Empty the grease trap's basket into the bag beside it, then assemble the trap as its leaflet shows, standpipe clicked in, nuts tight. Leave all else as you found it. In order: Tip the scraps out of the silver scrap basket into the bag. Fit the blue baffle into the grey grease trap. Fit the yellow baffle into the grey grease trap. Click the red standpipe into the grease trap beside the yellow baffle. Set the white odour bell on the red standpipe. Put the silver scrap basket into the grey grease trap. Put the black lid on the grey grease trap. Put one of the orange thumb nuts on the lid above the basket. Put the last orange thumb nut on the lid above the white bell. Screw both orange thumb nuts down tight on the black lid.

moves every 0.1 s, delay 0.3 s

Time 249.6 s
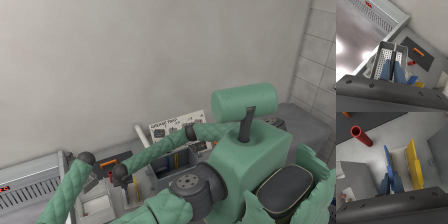C535 R416806496491594534596500526011e526750550 L371745471455578543564495577012e393694321

R514451504500499500500
R520444507500498500500
R525443509499498499500
R530443513499498499500
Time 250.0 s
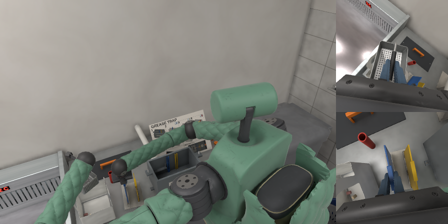C535 R417795496491594533596500526011e526746552 L371745471455578543564495577012e393694321

R535448514499497499500e515476524
R542455517499497499500e521452536
R548464520499498499500e527429543
R554474523499498499500e535420543
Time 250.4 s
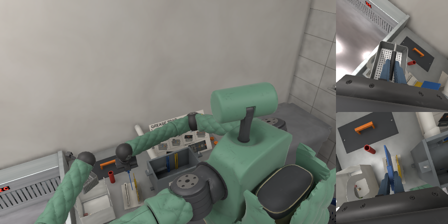C535 R427771500490594532596500530011e531736561 L371745471455578543564495577012e393694321

R558486523498498499500e545448536
R561493525498498499500e553478530
R560498525498498499500
R560500525499498499500
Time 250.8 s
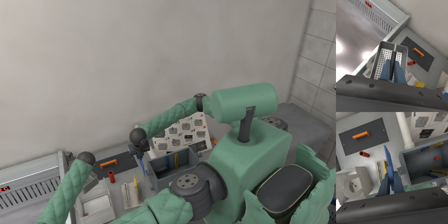C535 R447756507489595531594500534011e544710579 L371745471455578543564495577012e393694321

R557501523499498499500
R549506519499498499500
R536512514
R519518507500499499500
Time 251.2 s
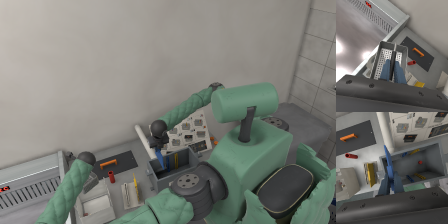C535 R473755518488595528593500537011e570704590 L371745471455578543564495577012e393694321

R506521502
R501514500
R501503500
hold
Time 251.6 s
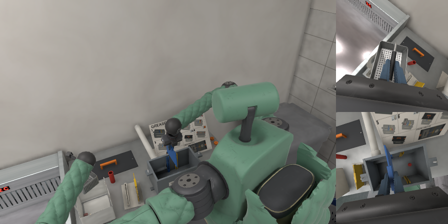C535 R489760523489596527592500539011e588706594 L371745471455578543564495577012e393694321

hold
hold
hold
hold
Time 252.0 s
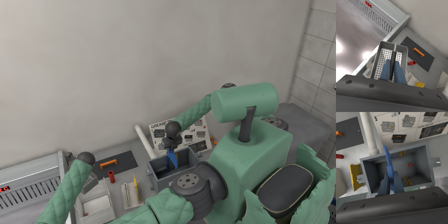C535 R489764524489596527592500539011e589708593 L371745471455578543564495577012e393694321

hold
hold
R501500500
R501502500
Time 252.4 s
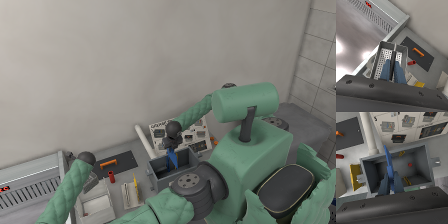C535 R489764524489596527592500539011e589708593 L371745471455578543564495577012e393694321

R500503499
R500504499
R500504500500499501500
R500504501
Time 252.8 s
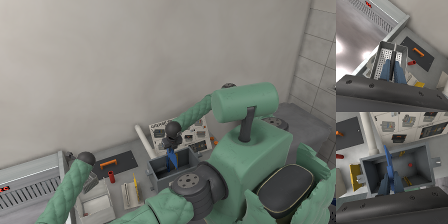C535 R489764524489596527592500539011e589709593 L371745471455578543564495577012e393694321

R500504501
R501504500
R502504500
R502504499501500501500
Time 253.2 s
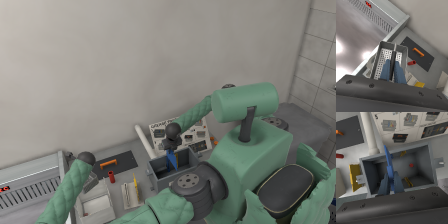C535 R488767524488596527592500540011e589710593 L371745471455578543564495577012e393694321

R502503498502500501500
R502503498502500501500
R502503498502500501500
R502503498502500501500
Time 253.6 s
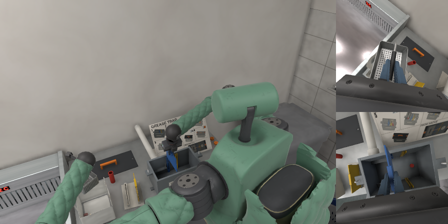C535 R488769524488595527592500540011e589712593 L371745471455578543564495577012e393694321

R502503498502500501500
R502502498
hold
R501499500500500501500
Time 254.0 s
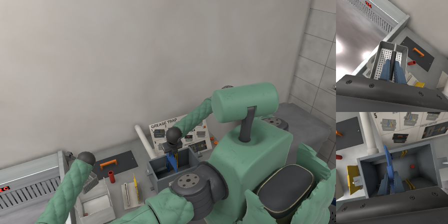C535 R488771523487594531592500539011e587713592 L371745471455578543564495577012e393694321

hold
hold
R501507500
R501519499
R501526499
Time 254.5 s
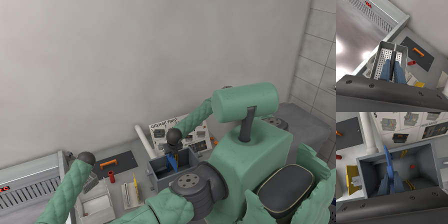C535 R488772523487594532592499540011e587713592 L371745471455578543564495577012e393694321

R501527499
R501528499
R501529499e499514496
R500525499
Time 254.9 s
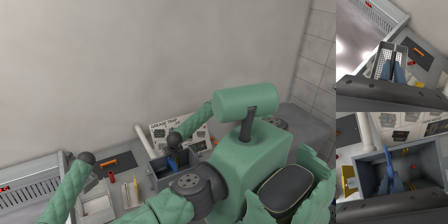C535 R488780523487594532592499540011e587717591 L371745471455578543564495577012e393694321

R500520498
R500514498
R500510499
R500505499
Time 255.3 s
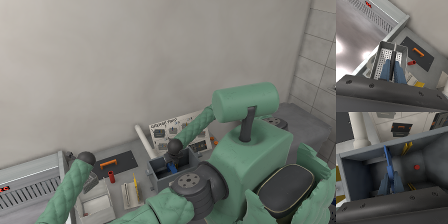C535 R488792523486594532592500540011e588723590 L371745471455578543564495577012e393694321

hold
hold
R502498500
hold
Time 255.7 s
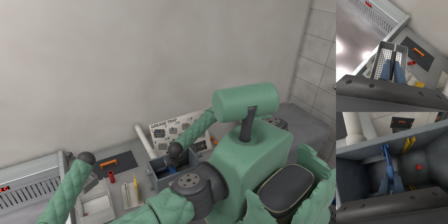C535 R488797523486594532592500540011e588726589 L371745471455578543564495577012e393694321

hold
hold
hold
R501499500500500500519
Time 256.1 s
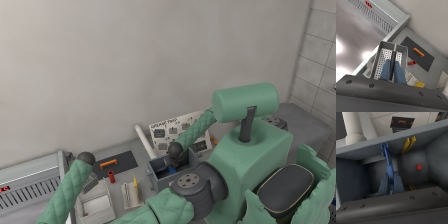C535 R488797523486594532592500540011e588726589 L371745471455578543564495577012e393694321

hold
hold
hold
hold
hold
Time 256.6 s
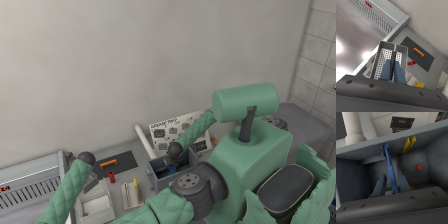C535 R488797523486594532592500540030e588726589 L371745471455578543564495577012e393694321

hold
R501483499500500500516
R500466498
R497458498
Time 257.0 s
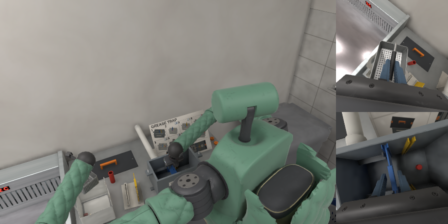C535 R488797523486594532592500540030e588726589 L371745471455578543564495577012e393694321

R492458496
R475464490498502499500
R458474484497503499500
R448479481496503499500
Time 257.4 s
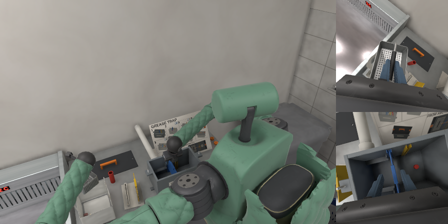C535 R487784522486594532592500540046e587720591 L371745471455578543564495577012e393694321

R447482480496503498500
R446488479496504498500
R447496479496504499500
R450510480495504500500
